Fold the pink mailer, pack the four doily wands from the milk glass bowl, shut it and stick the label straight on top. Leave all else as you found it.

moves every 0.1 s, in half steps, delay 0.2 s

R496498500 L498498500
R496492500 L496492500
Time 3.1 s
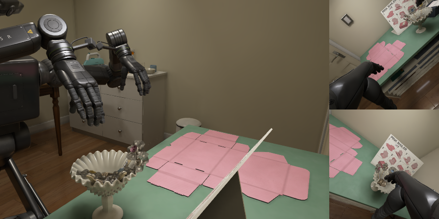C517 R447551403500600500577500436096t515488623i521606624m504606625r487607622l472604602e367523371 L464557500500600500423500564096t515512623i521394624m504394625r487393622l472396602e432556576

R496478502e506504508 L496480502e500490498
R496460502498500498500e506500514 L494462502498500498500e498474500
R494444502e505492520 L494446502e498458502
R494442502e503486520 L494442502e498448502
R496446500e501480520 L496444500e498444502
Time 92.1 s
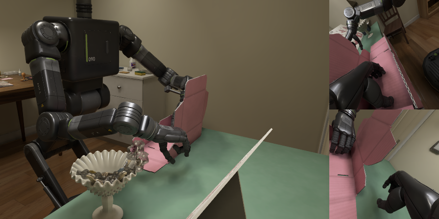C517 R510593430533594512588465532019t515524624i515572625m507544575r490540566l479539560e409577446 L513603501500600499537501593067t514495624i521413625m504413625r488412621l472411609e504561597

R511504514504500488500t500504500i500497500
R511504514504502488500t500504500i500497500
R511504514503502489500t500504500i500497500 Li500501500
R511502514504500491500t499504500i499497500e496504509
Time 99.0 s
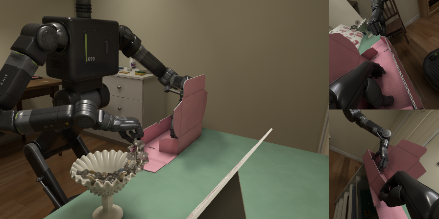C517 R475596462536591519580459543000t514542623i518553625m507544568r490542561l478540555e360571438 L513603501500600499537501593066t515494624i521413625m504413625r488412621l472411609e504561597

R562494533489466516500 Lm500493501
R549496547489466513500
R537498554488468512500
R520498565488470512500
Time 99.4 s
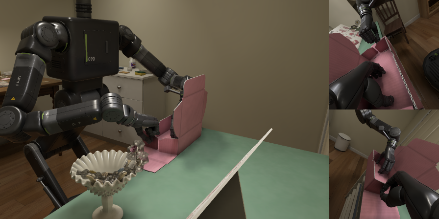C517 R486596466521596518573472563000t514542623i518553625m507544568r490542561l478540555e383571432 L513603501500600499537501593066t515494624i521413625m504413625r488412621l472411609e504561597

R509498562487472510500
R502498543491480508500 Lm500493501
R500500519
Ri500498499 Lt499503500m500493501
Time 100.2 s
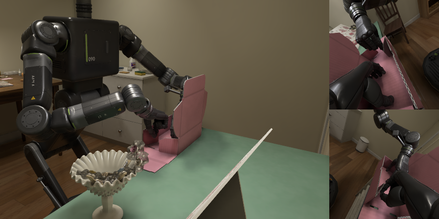C517 R489596478510599513559483579000t514542623i518553625m507544568r490542561l478540555e401571433 L513603501500600500537500593066t515493624i521413625m504413625r488412621l472411609e504561597

R500498493502504499500e490506503
R505494457508518493500 Lm499493501
R498486434514530489500 Lt498504500m499493502
R484472430513534487500
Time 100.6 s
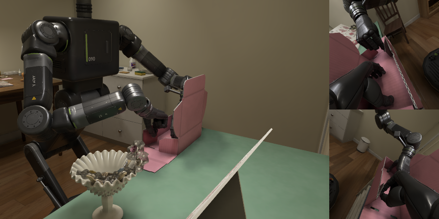C517 R489595479510599513559483579000t514542623i518554626m507544568r490542561l478540555e401571433 L513603501500600500537500593065t515493624i521413625m504412625r488412621l472411609e504561597

R470460439513534487500
R462454448511532487500
R452460454511532487500
R444472457509534488500 Lm499492501
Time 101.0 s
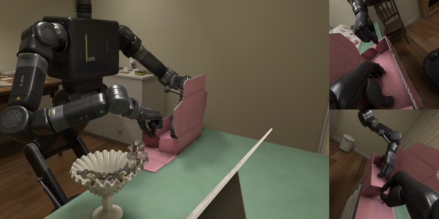C517 R486590467522596518573471563000t514542623i518554626m507544568r490542561l478540555e388571431 L513603501500600499537501593066t515494625i521413625m504413625r488412621l472411609e504561597

R434488456508536486500 Lt499502500
R431500455507538484500e372482528
R428506454507538484500e370478541
R432508457508536486500
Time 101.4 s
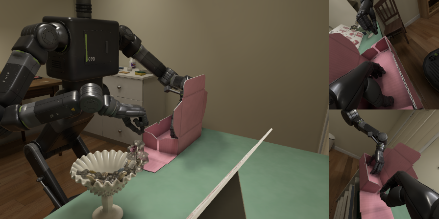C517 R475585458535592517581461543000t514542623i518554626m507544568r490542561l478540555e369568430 L513603501500600499537501593067t514495625i521413625m504413625r488412621l472411609e504561597

R455506471504524491500 Lm500492501
Ri500497499 Lt500502500
Lt500501500
Lm500492501
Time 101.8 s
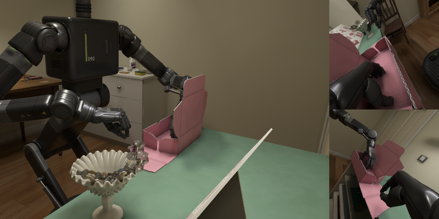C517 R464585451546588513584452525000t514542623i518554626m507544568r490542561l478540555e347563438 L512603501500600499537501593067t514494625i521413625m503413625r488412621l472411609e504561597

R503500498 Lt500501500
R502500499t501502500i500501500m500500501
Rt501491503i499512503m499498511r499499502l501499501 Lm500492501
Rt499473504i500528503m498508536r499497525l503494511 Lt501501499
Rt500454502i503542500m498536553r497522555l501504539
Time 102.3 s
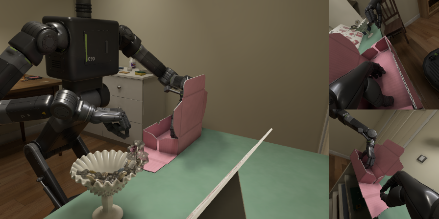C517 R464586451546588513585453525000t514542623i517554626m507544568r490542561l478540555e346563438 L513603501500600499537500593066t515494625i521413625m504413625r488412621l472411609e504561597

Rt501458499i505540496m498557544r497558557l496536552
Rt502470495r498561535l492567535
Rt501485496r500541508l493560509
Rm500515499r501516498l496529495
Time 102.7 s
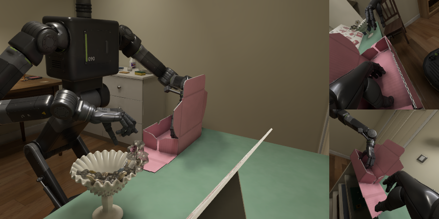C517 R464586451545588513585453525066t514502627i519593628m504573622r488559615l479543594e346563438 L513603502500600499537501593067t515494624i521412625m504412625r488412621l472411609e504561597

Rm500509499r500510498l499510495 Lt501500501
Ri500502499
hold
Rt500501500
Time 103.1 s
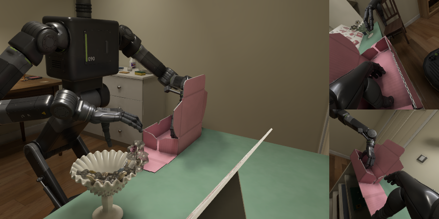C517 R464586451546588513585453525096t515487623i521604625m504605625r488603622l473601604e346563438 L513603502500600499537501593067t515494624i521412625m504412625r488412621l472411609e504561597

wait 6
Lt501500500m499493502
hold
hold
hold
L499514503503500501500
Lm500493501
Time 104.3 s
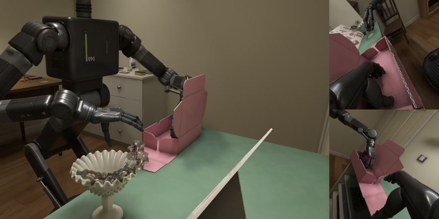C517 R464586451546588513585453525096t515488623i521602626m504606625r487607621l472604602e346563438 L513603502500600499537501593067t515494624i521412625m504412626r488412621l472411609e504561597

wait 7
Lt501499500m500494501
hold
hold
hold
Lt501499501
hold
hold
Lm499495501
Li500502500m500498500l500499500
Lt501494500i499504500m500502500
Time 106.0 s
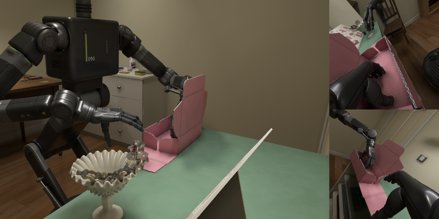C517 R464586451546588513585453525096t515488623i521602625m504606625r487607621l472604602e346563438 L513603502501600499537500593066t515494625i521412625m504412625r488412621l472411609e504561597

Lt501488499i499507500m500503500
Lt501486499i500506500m500504500
Lt501488499i500505500
Lt500494500i500502500m500502500
Lt500498500i500500501
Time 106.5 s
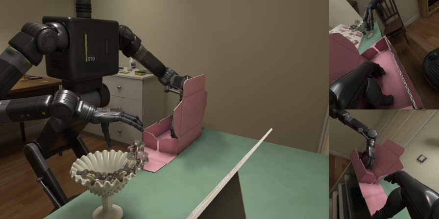C517 R464586451546588513585453525096t515488623i521602625m504606625r487607621l472604602e346563438 L513603501501600500537500593061t515490624i521416625m504413625r488412621l472410609e504561597

Lt500500501i500499500
Lt500501500m500499500
Lt500502500i500498500
Lt500503500
Li500498500
Lt500503500
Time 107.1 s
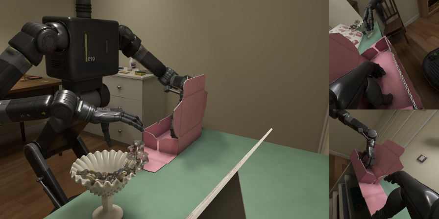C517 R464586451546588513585453525096t515488623i521602625m504606625r487607621l472604602e346563438 L512603501500600500537500593058t515489624i521416625m504414625r488412621l472410609e504561597

Li500497500
Lt500504500
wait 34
Re502514515
Re508534537
Re513550557
Re519554566
Re524552567
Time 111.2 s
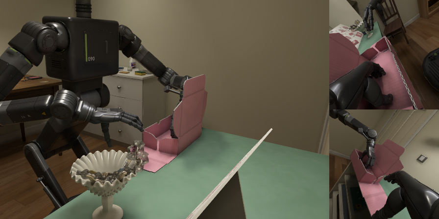C517 R464586451546588513585453525096t515488623i521603625m504606625r487607621l472604602e347566441 L512603501500600500537500593059t515489624i521416625m504414625r488412621l472410609e504561597

Re530550569
Re529542560
hold
hold
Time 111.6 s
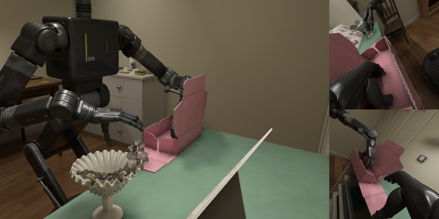C517 R464586451546588513585453525096t515488623i521603625m504606625r487607621l472604602e351576453 L512603501500600500537500593059t515489624i521416625m504414625r488412621l472410609e504561597

hold
hold
hold
hold
hold
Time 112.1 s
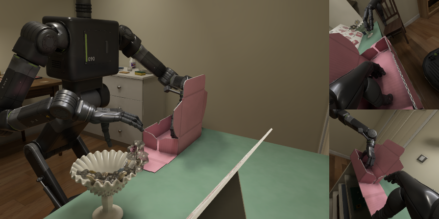C517 R464586451545588513585453525096t515488623i521603625m504606625r487607621l472604602e353579458 L512603501500600500537500593059t515489624i521416625m504414625r488412621l472410609e504561597

R475534508504514484500
R448566518505526466500e408486637
R427588523506534459500e399474670
R431580518504534460500e439472665
R440582513503534463500e485482661
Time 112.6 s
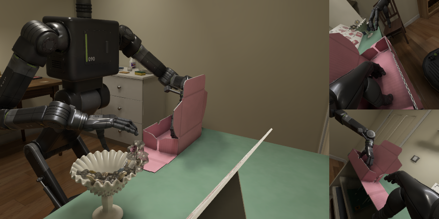C517 R459593453558581510579441515096t515488623i521604625m504606625r487607621l472604602e345578469 L512603501500600500537500593059t515489624i521417625m504414625r488412621l472410609e504561597

R449586508503534463500e524494652
R464588503501532462500e552508618
R482586494497528464500e566520570
R501582486495526468500e568530527
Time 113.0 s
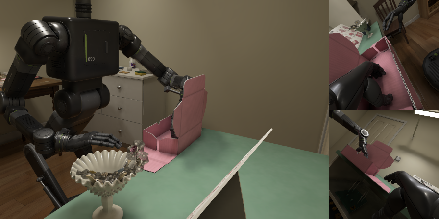C517 R448608455577564497564423497096t515488623i521604625m504606625r487607621l472604602e339574500 L512603501500600500537500593059t514489624i520416625m504413625r488412621l472410609e504561597

R511574479494522471500e561534493
R523554477497518479500e547532474
R535530472e533526466
R544508471499504498500e524518467
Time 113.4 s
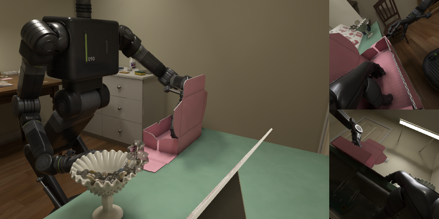C517 R448622452587545482544411490096t515488623i521604625m504606625r487607621l472604602e352579508 L512603501500600500537500593059t514489624i520416625m504413625r488412621l472410609e504561597

R542500473e521514473
R532486479499494503500
R515464482500484504500
R507442484501470506500
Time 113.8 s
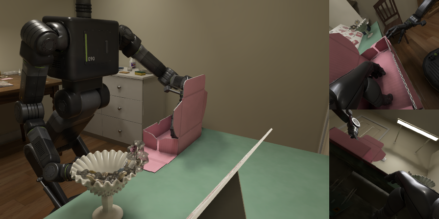C517 R455624447588543479541410489096t515488623i521604625m504606625r487607621l472604602e358583502 L512603501500600500537500593059t515489624i520416625m504413625r488412621l472410609e504561597

R506430487501458509500
R512428488500452512500
R518428491498448513500i500503499
R517442497500458512500
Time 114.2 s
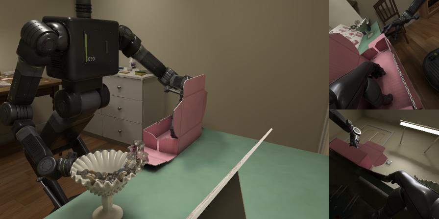C517 R457614445588547498547412499096t515488623i521603625m504606625r487607621l472604602e351582490 L512603501500600500537500593059t514489624i520416625m504413625r488412621l472410609e504561597

R511468498501476506500i500504498
Ri500504498
hold
Ri500506497
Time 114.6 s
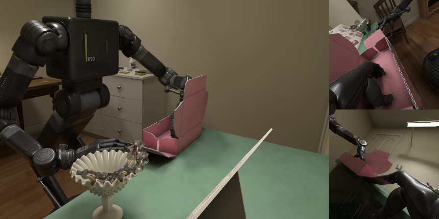C517 R459605445583552518551415510096t515488623i521603625m504606625r487607621l472604602e345578470 L512603501500600500537500593059t515489624i520417625m504414625r488412621l472410609e504561597

Ri500507497
Ri501508497
Ri501509497
hold
R505494501498498501500t500510502i500498500m500495500r500496500l500498501
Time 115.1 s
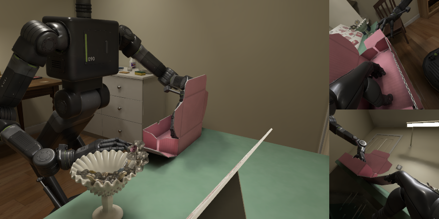C517 R459605445584552518551415510096t515488623i520603625m504606625r487607621l472604602e345578470 L512603501500600500537500593059t515489624i520416625m504413625r488412621l472410609e504561597

R514476503497490507500t500516502i500489501m500490500r500490500l500494503
R523460507497482514500t500517501i500483501m500487500r500488500l500492504
R528450509494476518500t500513500i501487500m500487500r500488500
R533452513494476518500t500505500i500488500m500488500r500488500l500494503
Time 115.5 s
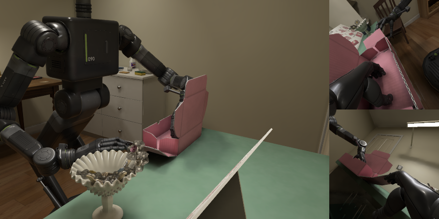C517 R459604446583553519552415511090t515496624i520601625m504601625r488602622l472602603e345578468 L512603501500600500537500593059t514489624i520416625m504413625r488412621l472410609e504561597

R537454515494476518500t500506500i500494500m500489500r500488500l500491503
R538456517494478518500t500504500i500496500m500495500r500495500l500489503
R539458518493476516500t500504500m500501500r500496500e533458403
R540462520492476514500t500508500i500497500m500501500
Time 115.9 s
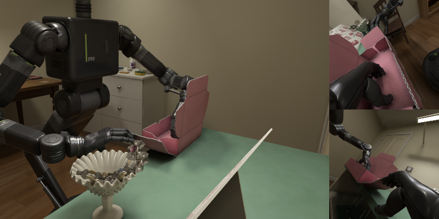C517 R464596448572563529558422523061t515508624i521582625m504585625r488586621l472592608e346572451 L512603501500600500537500593059t514489624i520416625m504413625r488412621l472410609e504561597

R543466521492478514500t501514499i500494500m500498500
R545470524490478515500t500499500i500502500
R546474526490480515500m500498500
R544476527489482513500
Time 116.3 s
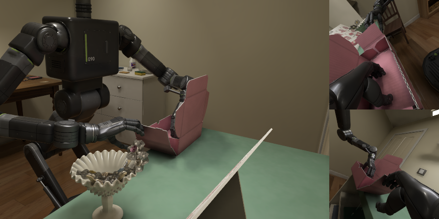C517 R471589452561571536561430536048t515518624i521579625m504583625r488583622l472585610e353564434 L512603501500600500537500593059t515489624i520416625m504414625r488412621l472410609e504561597

R545474529493484511500
R546472530493484509500
R547474532495484508500
R547480532494480506500i501503500
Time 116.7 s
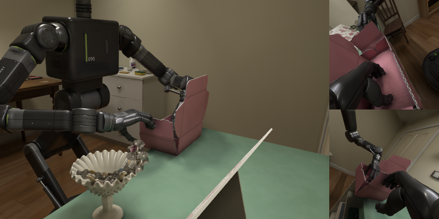C517 R479584457549578538562438548053t515513624i521580625m504581625r488582622l472584610e365560424 L512603501500600500537500593059t515489624i520416625m504414625r488412621l472410609e504561597

R549496531498474504500
R549512531498470501500
R548528529498468501500
R543536525495470503500
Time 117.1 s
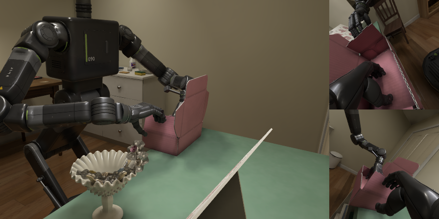C517 R487581463541581541558442558054t515512624i521581625m504581625r488582622l472584610e380561422 L512603501500600500537500593059t515489624i520416625m504414625r488412621l472410609e504561597

R534538522486478511500i499503501
R522534517475488517500i499503501e554478489
R513524518467496522500i499500500m500501501
R508516516464498522500i500498500
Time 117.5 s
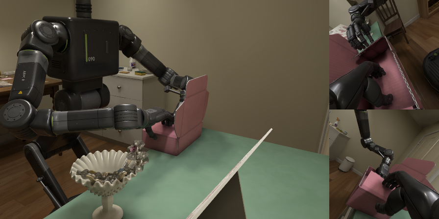C517 R494586468532583547547444568055t515512624i522582625m504581625r488582622l472584610e395564425 L512603501500600500537500593059t515489624i521416625m504414625r488412621l472410609e504561597

R505512520462500523500
R504510519466500521500i500499500
hold
R502500503491500505500
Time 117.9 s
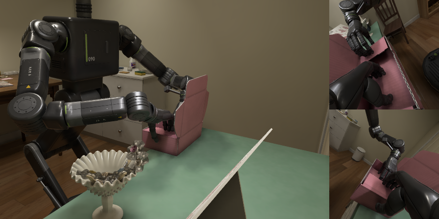C517 R496591470517595526551469580055t515512624i521582626m504582625r488582622l472584610e403558421 L512603501500600500537500593059t515489624i521416625m504414625r488412621l472410609e504561597

hold
hold
R502504499500498500500t500501500i500499500m500499500r500499500 L500482504502502499500
R505508497499496503500t500507500i500494500m500493500r500493500l500495500 L501452506
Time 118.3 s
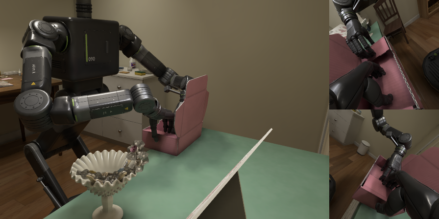C517 R496592472511598517553480582055t515512624i521582626m504582626r488582622l472584610e407556421 L512603501500600500537500593059t515489624i521416625m504413625r488412621l472410609e504561597

R506510494499494503500t500512500i500488500m500488500r500488500l500489500 L500422504500504500500
R506508494497494502500t500507500i500488500m500500499r500488500 L499414505498502501500t500502500i500499500
R502512496495496503500t500505499i500499499m500500499r500498500l500497499 L494416513496494500500
R501514497491498505500t500505499m500501499 L491424524494482501500
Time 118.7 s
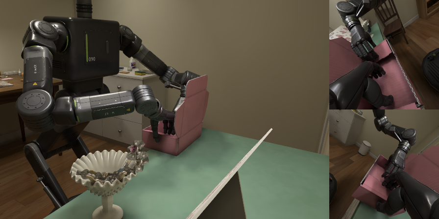C517 R497593471510598517551480584047t515516625i521577626m504579626r488576622l472579610e408556421 L513596502500600500538499592064t515492624i521414625m504413625r488412621l472410609e506558597

R501514497489500504500t500509499i500498499m500495500r500499500l500499500 L490432538491466501500
R499514498487500506500t500506499r500498500l500497500 L487440548489454502500
R500516500486500508500i500495500 L485444553487444501500
R497518499486500508500t499505500i500496500r500497499l501497500 L484448554485442502500
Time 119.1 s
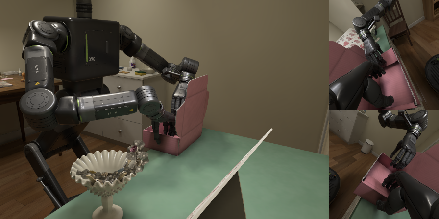C517 R497595470507599513550485585041t516520624i521575625m504577625r488573622l472575609e410555422 L512582506500600497529503596066t515494624i521413625m504413625r488412621l472410609e507554603

R497518499488500507500m500499500 L484448554485442502500
R496518498491500505500t500505500m500498500r500499500 L483450553485446502500
R496520498491500505500t501506499i500496500m500497500l500498500 L487464536489462502500
R496520498493500504500t501507499i500495500m500496500l500497500 L493482516496480500500
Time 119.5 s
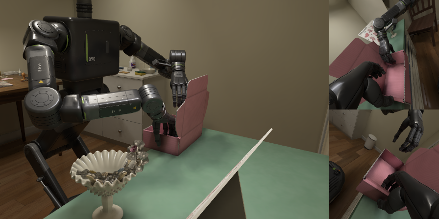C517 R497598469502600504550495586035t515523624i521571625m504574625r488570621l473571609e413554422 L509571516502599487492513599066t515494624i521413625m504413625r488412621l472410609e502550620

R498514497495500503500t501507498i500494499 L499494503
R499508498t501508498i500494499m500497499r500499500l500497500
Rt501509498i500494499m500497499
Rt500509498r500499500
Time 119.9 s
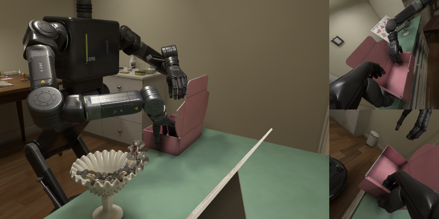C517 R496601469500600500550500586027t515527624i521568625m504570625r488570621l473569609e414555423 L508567521505598483474517595066t515494624i521413625m504413625r488412621l472410609e499547626

Rt500510498i499494499m500498500r500499500
Rt501512498i499493499m500497500r500499500l500499500
Rt501513497i499492498r500498500
Rt501510498i500494499r500499500l500498500 L498498497
Rt500506499i500496499
Rt500504499i500498499m500499499
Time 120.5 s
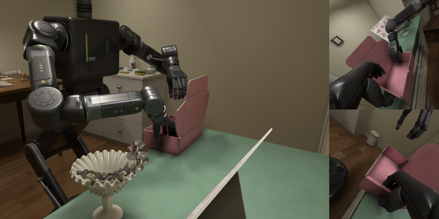C517 R496601469499600500550501586023t515529624i521566625m504567625r488568621l472566609e414554423 L508567521505599484474517595066t515494624i521413625m504413625r488412621l472410609e499547626

Rt500502500i500499500
Rt500501500m500501500
Rt500501500i500499500
R497502499t501508498i500495499m500499500r500499500
R495504496t502519495i500490497m500495499r500498500
R493504492t502525491i499487496m500493498r500497499
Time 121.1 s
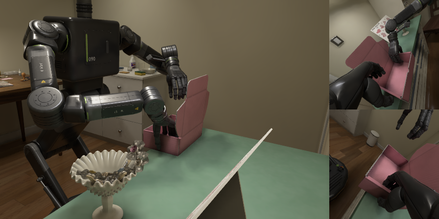C517 R496601469499600500550501586025t515527624i521567625m504568625r488567621l472565609e414555423 L508567520505599484474517595066t515494624i521413625m504413625r488412621l472410609e499547626

R492506491i499486496r500497499
R492506491t503525491i499484495m500492498r500496499l500499500
R494508490i500483495m501491498
R494508490t503525490m501491497
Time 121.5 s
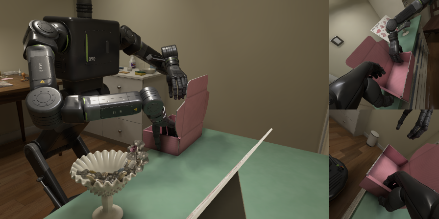C517 R496601468500600500550500586021t515531623i521566625m504567625r488566621l472565609e413555422 L508567520505599484474517595066t515494624i521413625m504413625r488412621l472410609e499547626

Rt503526489i499482494
R494508494498500501500 L499500498
hold
Rt502524491r500497499
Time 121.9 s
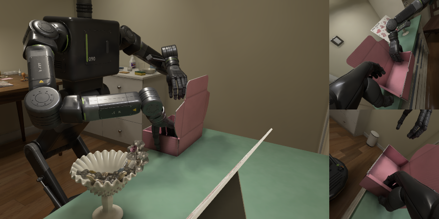C517 R495601467500600500550500586017t516532623i521564625m505565624r487565621l472564609e413554422 L508567520505599484474517595066t515494624i521413625m504413625r488412621l472410609e499547626

Rt502525491i500484495m500492498l500498500
hold
hold
Rt502524490i499485495m500493498r500499500l500498500
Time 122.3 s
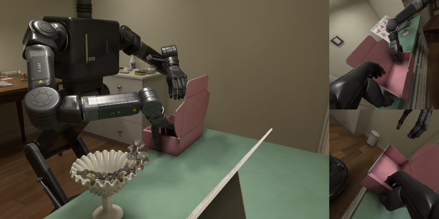C517 R495601466500600500550500586011t515535623i521561624m504562623r487563620l472563609e412554422 L508567520505599484474517595066t515494624i521413625m504413625r488412621l472410609e499547626

Rt502519492i499485495m500494499l500497500
hold
Ri500484494m500493497
R500504496t503521491i500484494m500492497l501498500 L496500493
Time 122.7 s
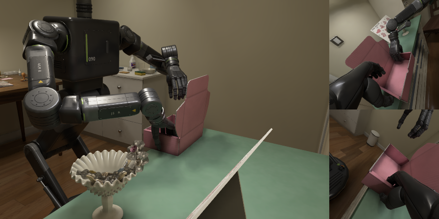C517 R495602466500600500550500586004t515540622i520559624m504560624r487561620l472560609e412555422 L508567520505599484474517595066t515494624i521413625m504413625r488412621l472410609e499547626

R505504481 L476508456500492500500
R511502463500502500500 L455516413497482499500
R516504449 L441522382497474499500
R517504443t502521491l500498499 L436522375497472499500
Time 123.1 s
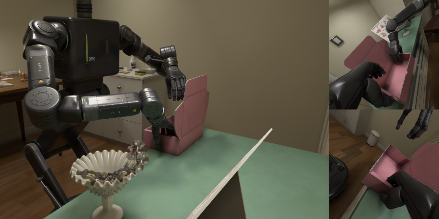C517 R495602466500600500550500587004t515540622i520559624m504559624r487561620l472559610e412554422 L507567518505599484473517595066t515494624i521413625m504413625r488412621l472410609e499550623

R515504444 L435522376499474498500
R513504448 L436522378498474497500
R510504459 L437522379498474497500
R509504472i500483493m501492496 L440524384496474498500
